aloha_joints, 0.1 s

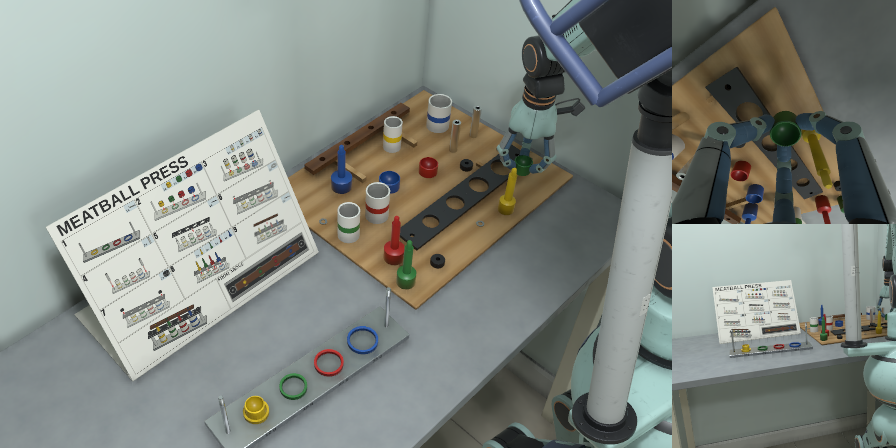R joints 12 18 117 4 36 -148, 395 -89 90, 1 0 -100, -68 73 0, 30, tips 0 -21 146, 21 12 146, -20 12 146. Torso joints 239. Base. Camera -393 835 1128, 59 -36 -73, -53 -85 0
[0.215, 0.306, 2.047, 0.070, 0.622, -2.589, 0.21, 0.000, -0.021, 0.146, 0.021, 0.012, 0.146, -0.020, 0.012, 0.146, 0.239, 0.000, 0.000, 0.000]

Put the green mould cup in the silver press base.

[0.161, 0.213, 2.030, 0.052, 0.737, -2.474, 0.11, 0.000, -0.006, 0.139, 0.001, 0.001, 0.136, -0.001, 0.001, 0.136, 0.239, 0.000, 0.000, 0.000]
